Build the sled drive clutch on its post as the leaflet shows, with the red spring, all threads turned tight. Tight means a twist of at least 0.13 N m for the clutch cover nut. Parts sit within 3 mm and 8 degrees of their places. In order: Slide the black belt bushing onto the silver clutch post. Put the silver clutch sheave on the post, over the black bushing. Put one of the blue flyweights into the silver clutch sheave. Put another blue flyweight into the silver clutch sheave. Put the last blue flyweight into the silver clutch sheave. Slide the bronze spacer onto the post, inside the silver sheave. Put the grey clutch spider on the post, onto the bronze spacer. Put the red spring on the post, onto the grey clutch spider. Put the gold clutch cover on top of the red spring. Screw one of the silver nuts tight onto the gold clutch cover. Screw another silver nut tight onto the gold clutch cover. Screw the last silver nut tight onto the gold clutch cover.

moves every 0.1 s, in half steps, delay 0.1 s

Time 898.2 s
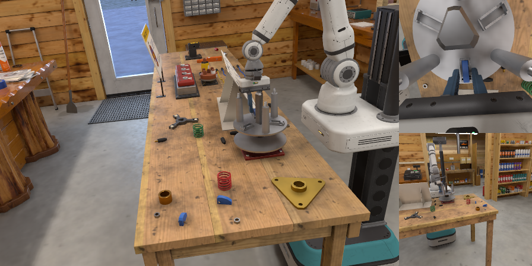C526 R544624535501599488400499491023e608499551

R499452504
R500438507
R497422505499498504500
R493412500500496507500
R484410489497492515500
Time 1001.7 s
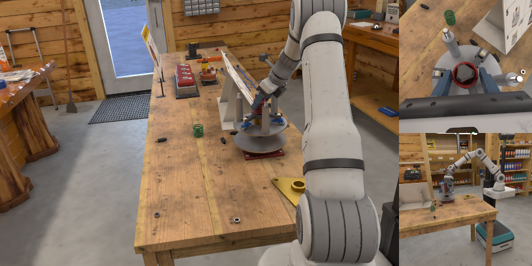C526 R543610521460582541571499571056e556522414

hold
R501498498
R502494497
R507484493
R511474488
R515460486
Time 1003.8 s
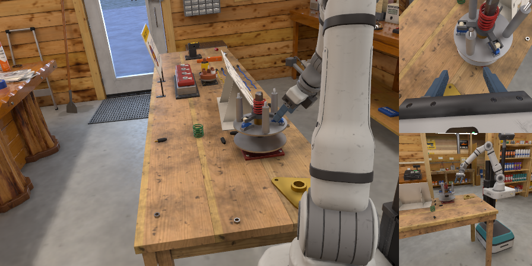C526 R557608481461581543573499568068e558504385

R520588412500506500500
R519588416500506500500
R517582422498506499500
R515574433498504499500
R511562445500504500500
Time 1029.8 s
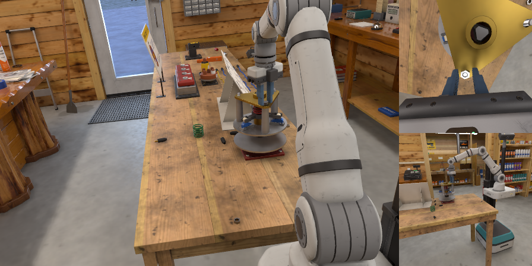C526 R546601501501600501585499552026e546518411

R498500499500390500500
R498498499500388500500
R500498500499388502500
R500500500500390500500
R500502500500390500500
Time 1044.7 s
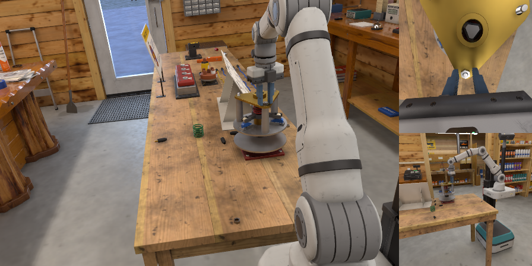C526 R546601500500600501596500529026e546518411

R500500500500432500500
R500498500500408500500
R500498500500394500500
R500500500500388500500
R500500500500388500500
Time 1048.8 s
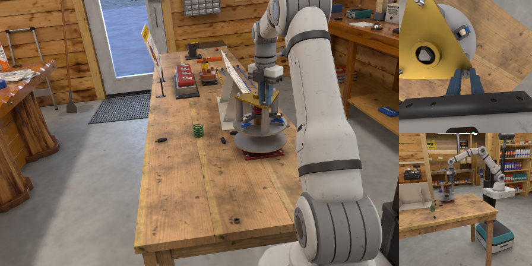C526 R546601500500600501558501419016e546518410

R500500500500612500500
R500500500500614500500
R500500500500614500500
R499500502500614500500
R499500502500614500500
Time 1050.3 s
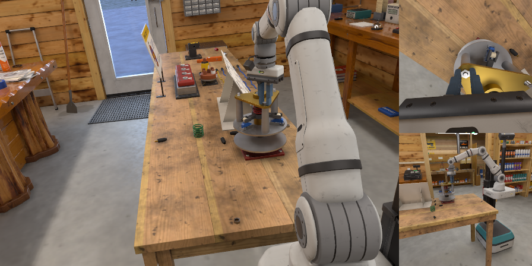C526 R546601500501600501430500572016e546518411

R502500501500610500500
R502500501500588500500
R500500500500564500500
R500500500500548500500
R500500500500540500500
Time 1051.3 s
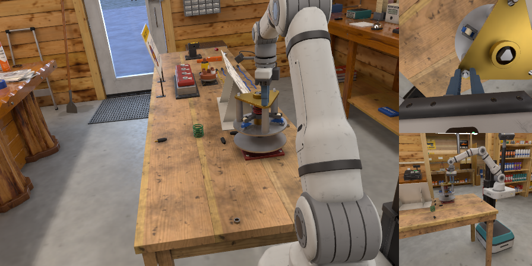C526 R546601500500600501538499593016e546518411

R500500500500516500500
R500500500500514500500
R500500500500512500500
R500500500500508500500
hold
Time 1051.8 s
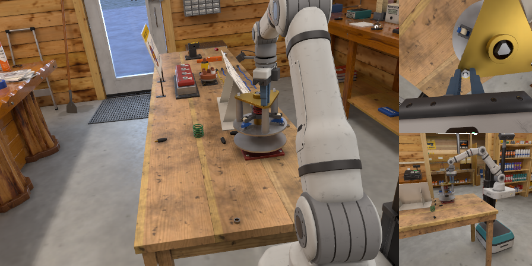C526 R546601500500600501550499587016e546518411

hold
R500500500500502500512
hold
hold
hold
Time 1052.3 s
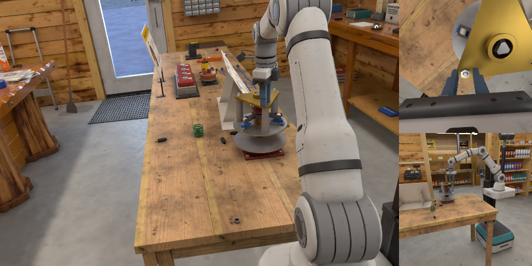C526 R546602500500600501551499586028e546518411

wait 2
R500496500
R499492502501500498500
R499480502503498499500
R499466502507494500500
R501446503516488499500
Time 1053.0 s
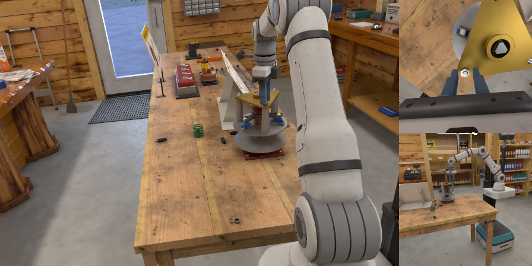C526 R546599501500600502551498586028e546518410

R499432504524482497508
R494424505529474496500
R487424505533464494500
R472440502536454491500
R455462495533448487500
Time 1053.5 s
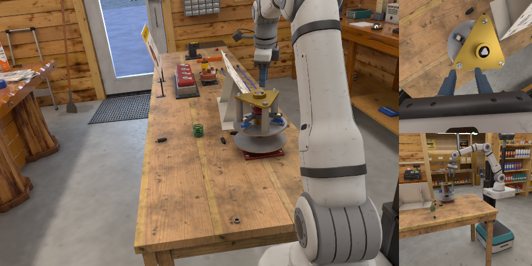C526 R544581502500597526529475592036e545509397

R435494489529442483500
R421520484522438481500
R405544479516436480500
R396558475512434479500
R393566472509432480500
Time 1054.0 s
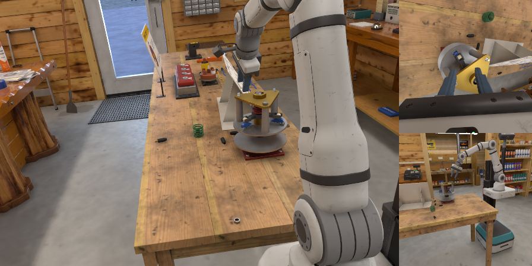C526 R524584498495589545474455585036e541503384

R395568469508432478500
R396568467506434477500
R396568465504434476500
R394570464501432477500
R396570460499432477500
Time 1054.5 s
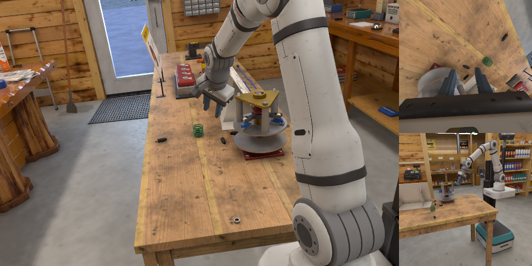C526 R497602489486588545422462550036e533505386

R397568459499432477500
R400568458499432477500
R400570458499432477500
R403572458500434478500
R411570460501436481500
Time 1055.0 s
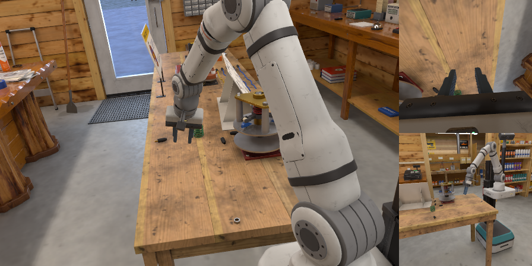C526 R470620478481592534402482495036e521510393

R420566464501442484500
R434556472504452488500
R448546476504460491500
R466532482503472495500
R481522489502484497500
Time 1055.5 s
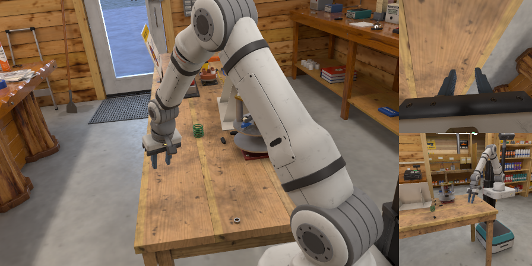C526 R453635470480594528413495452036e508518399

R489510495501492498500
hold
hold
hold
hold
hold
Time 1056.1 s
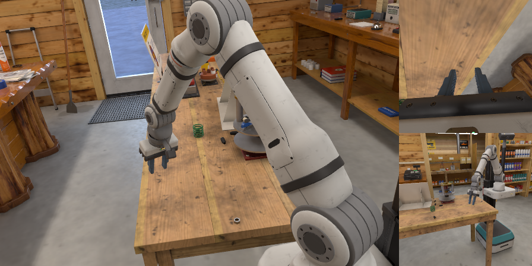C526 R451637469479594528415497447036e506520399

B494500499
B484500497
R504498501 B473500495
B463500491
B455501488
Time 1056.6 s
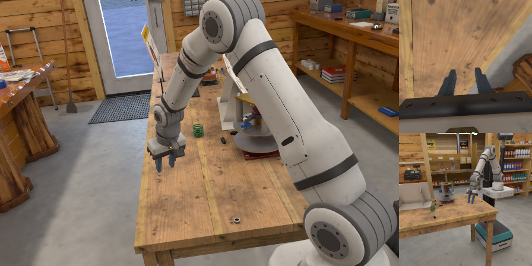C526 R459637470479594528415497447036e512520400

B450501486
B448501485
B448501485
B450501485
B456501486
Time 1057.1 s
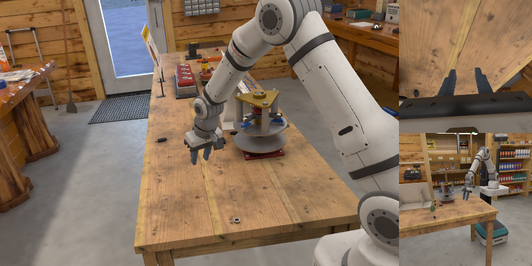C526 R488637477480594528413497450036e538520405

B465501488
B475501491
B486501494
B494502499
B496502505
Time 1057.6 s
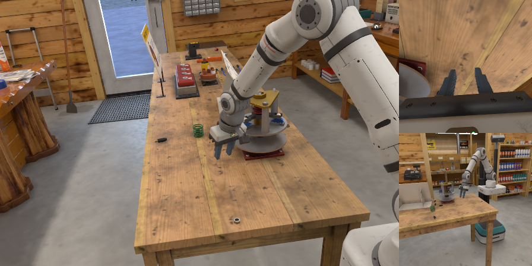C526 R505637481480594529412496452036e556520408

B493502513
B489502525
R500500500 B486501539
R497500498 B483501553
B479500563
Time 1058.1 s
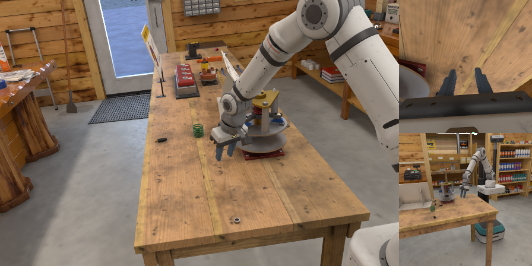C526 R505638478480594528414497449036e559520408

B475500575
R501500498 B472500586
B470499597
B468498608
R498500499 B465497614
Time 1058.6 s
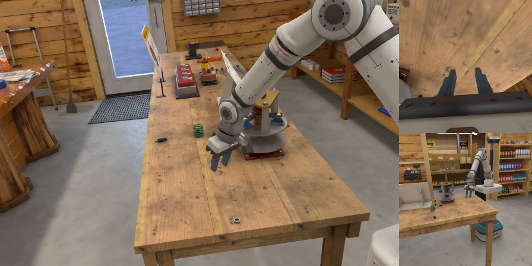C526 R500637461475594524424497436036e564520402

B463497620
B461496626
B460495631
B459495634
R499500494500498500500 B457493640
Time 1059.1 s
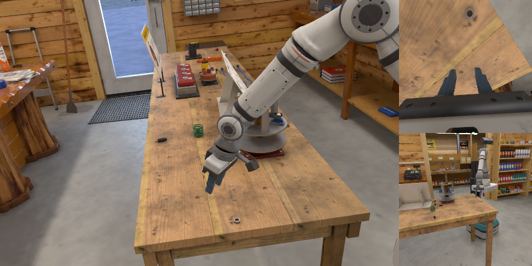C526 R494637433470594517443497418036e572520393

B455492638
R501500506 B458496630
B458494633
B457490631
B460494622
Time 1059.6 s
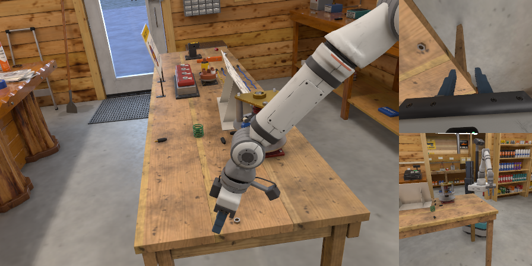C526 R497637394466594505476497403036e583520383

B462494620
B460490613
R495504514 B464494601
B468496596
R502498494 B468493592
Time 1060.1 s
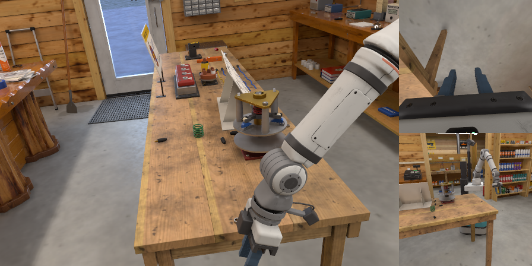C526 R511637362466594495506497400036e597520378

R495502511 B471494583
R501500503 B475497573
B477494566
B480495555
R498500503499502502500 B485497544
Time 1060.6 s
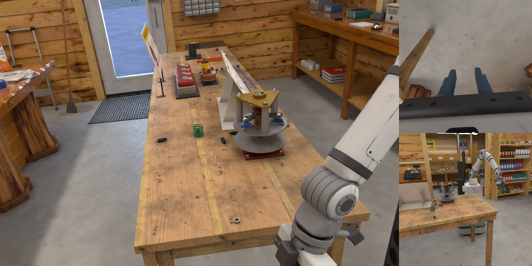C526 R525638344468594487527496404036e607520377

B488496536
B492496527
B496497517
R501500498 B498496510
B495496506
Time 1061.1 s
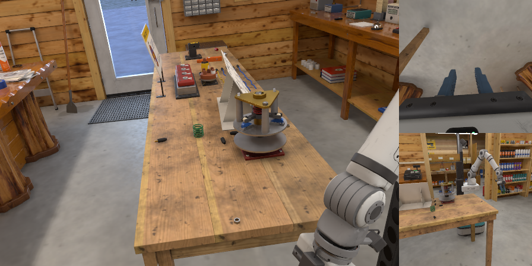C526 R533637336468594485535496406036e612520377

B489496505
R501498503 B481497502
B474498499
B468498496
B463499496
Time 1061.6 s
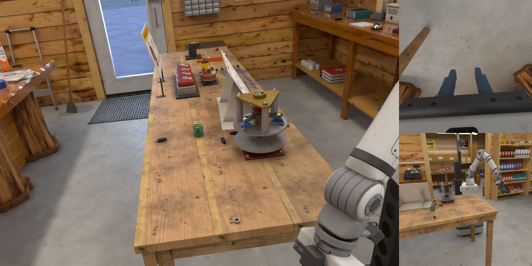C526 R535638342469594484537497407036e613520383

B457499496
B452500498
B448500500
B445500502
B442500504
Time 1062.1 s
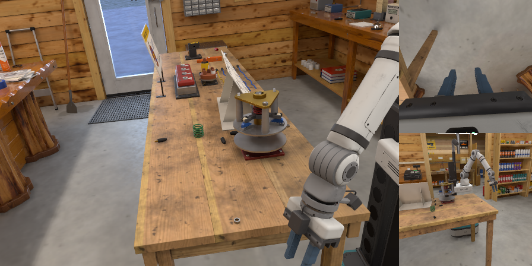C526 R536637365469594484538496408036e613520406

B440500504
B438500505
B438501507
B439501507
B441501509
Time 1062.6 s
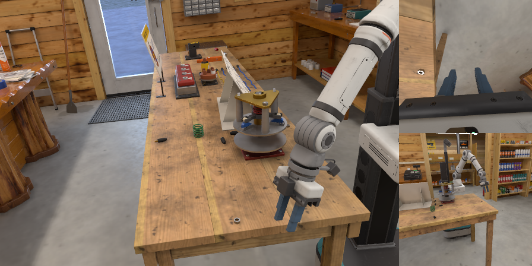C526 R537637395469594483539496408036e614520436

B444500509
B447500509
B450500508
B454500507
B460500506
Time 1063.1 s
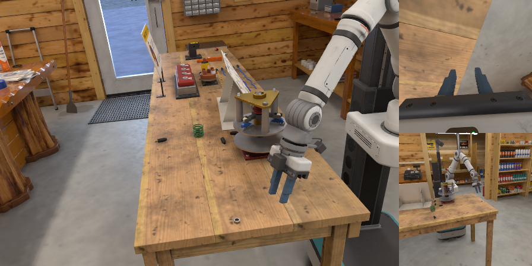C526 R539637420469594482541496409036e615520463

B466500504
B472500503
B479500502
B486500502
B493500501
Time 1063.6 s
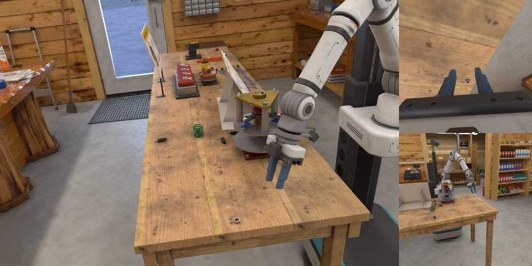C526 R540637433470594482542496409036e616520479

hold
hold
hold
hold
R492502497 B500500500
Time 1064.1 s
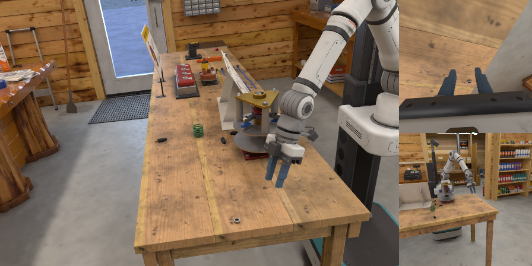C526 R540637434470594482542496409036e616520481

R482506490
R468510483501500498500
R457514475503498495500
R439520468507498490500
R428524463509498484500
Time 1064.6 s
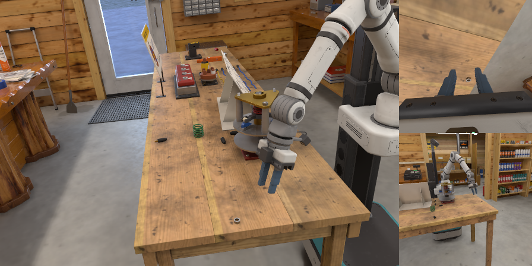C526 R533640430472595483543497410036e611524479

R423526459512498479500
R426526459514498476500
R436522466514500476500
R449518472513500477500
R465510481510498482500
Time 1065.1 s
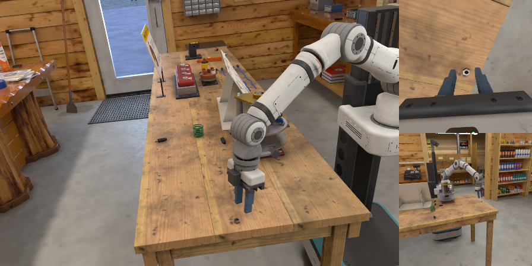C526 R515646421492600495543499410036e594549469

R479506488506498487500
R489500495503500495500
hold
hold
hold
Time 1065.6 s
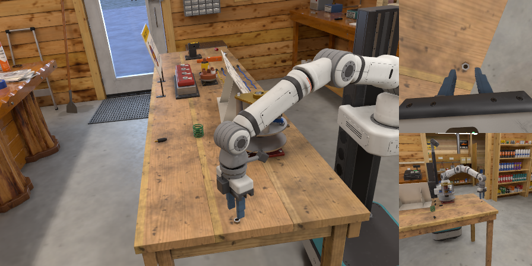C526 R511647418499600500544500410036e588566466

R501506498
R501512498
R503522499500502500500
R502528501
R502530501
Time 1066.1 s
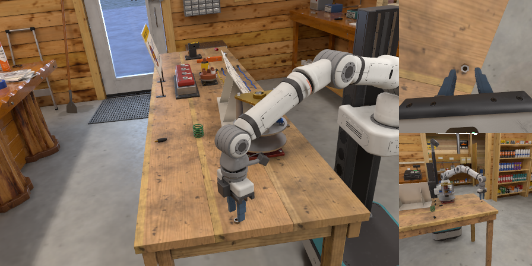C526 R512651418499600500543500410036e588567466

R500528500
R500520500
R500510500
hold
R500500500500500500464
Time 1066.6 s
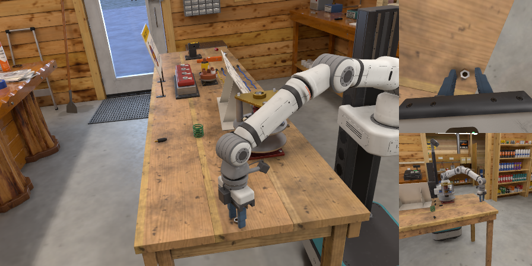C526 R512656418499600500543500410036e588570465

hold
hold
hold
hold
hold
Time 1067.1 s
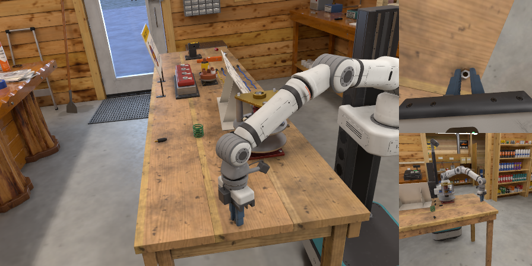C526 R512656418499600500543500410017e587570465

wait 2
R500498500
R500494500
R500484500
R501474503
R502460508500498500500
R506446516500496500500
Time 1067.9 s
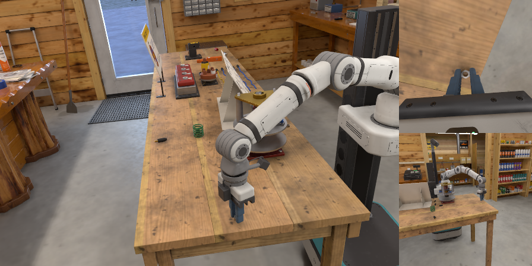C526 R512652419499600500543500410016e588568465

R509432526500492500500
R513420538500488500500
R516412550500484500500
R520406560500480500500
R521402568501478498500
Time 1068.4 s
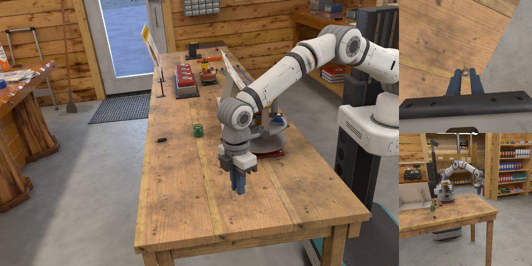C526 R515633428499600499552500415016e592551471

R523400572501476498500
R526402576501476498500
R527404577500476500500
R528412580500478500500
R530420584501478498500
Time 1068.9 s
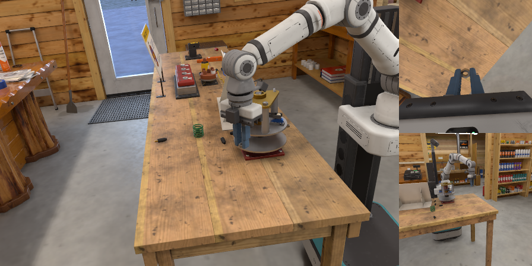C526 R521608447499600499569500428016e602530484

R535432590501478498500
R539442595500480500500
R542456602500482500500
R546466607501484498500
R549476609501486498500
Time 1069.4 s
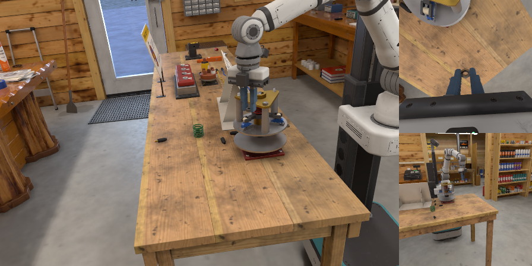C526 R530593472499600499581500441016e616515497

R553478610503486499500
R558480610502488501500
R556484609500488500500
R557494607501488498500
R556504602501488498500
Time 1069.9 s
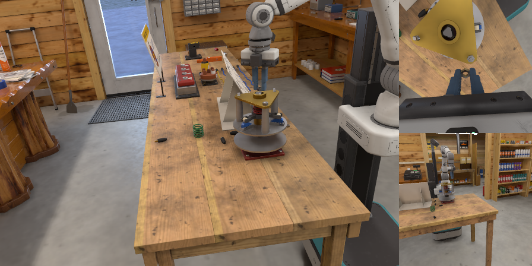C526 R544588501499600499587500451016e632504510

R551512591503490499500
R547518581502492501500
R536524564500494500500
R529524549501494498500
R519520532501496498500
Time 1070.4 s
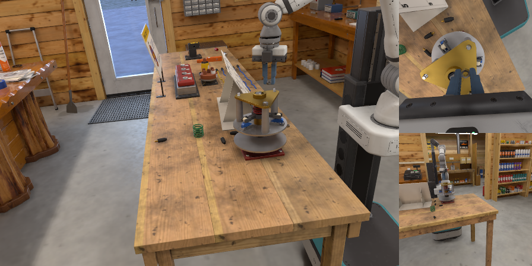C526 R556592522499600499591501458016e642501516

R512516518
R504508508500498500500
hold
hold
hold
R507502505
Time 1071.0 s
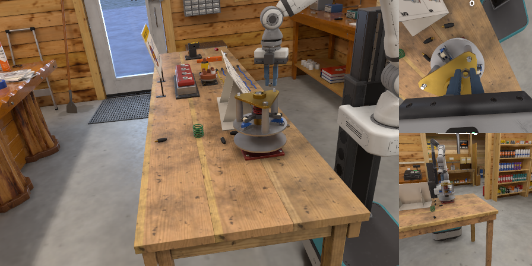C526 R558595526499600500592500460016e643500517

R512508508
R517512514
R519514515
R515512513
R508508506
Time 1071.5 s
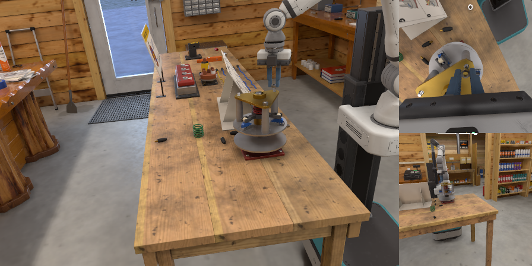C526 R561598528499600500592500460016e644500518

R502504501
R500502500
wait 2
R500502500
hold
R500504500
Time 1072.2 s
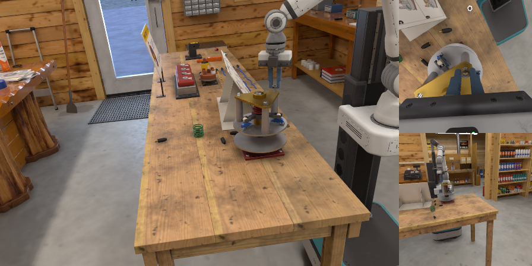C526 R562599529500600500592500460016e645500518

R499508502502500501500
R499510502
R500510500
R500508500
R500506500
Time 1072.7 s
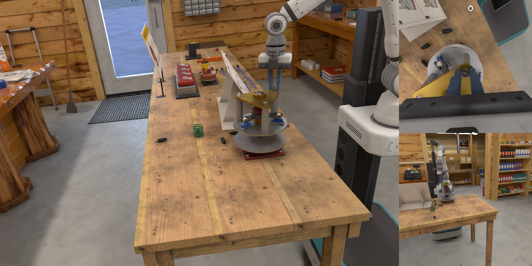C526 R561601529499600501592501460016e644500518

R500500500
hold
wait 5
R500500500500504500500
R500500500500528500500
R500500500500556500500
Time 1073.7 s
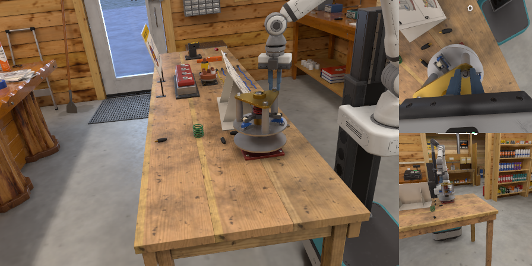C526 R561601529499600501591501458016e644500518

R500500500500584500500
R500500500500602500500
R500500500500612500500
R500500500500614500500
R500500500500614500500
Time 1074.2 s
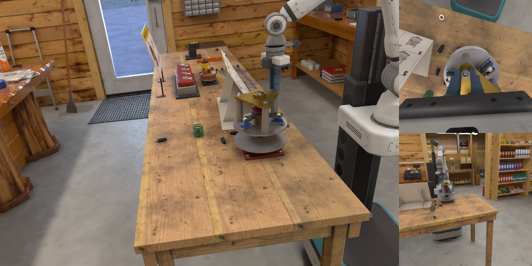C526 R561601529499600501530501405016e644500518

R500500500500614500500
R500500500500614500500
R500500500500614500500
R500500500500614500500
R500500500500614500500
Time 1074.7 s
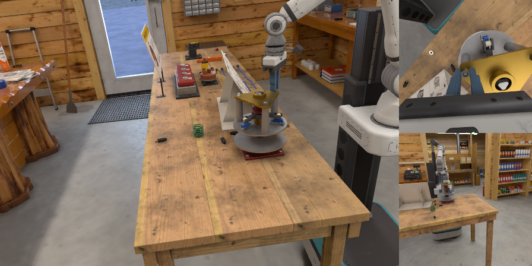C526 R561601529500600500435500424016e644500518

R500500500500614500500
R500500500502614501500
R500500500502614501500
R500502500500614500500
R500502500500614500500
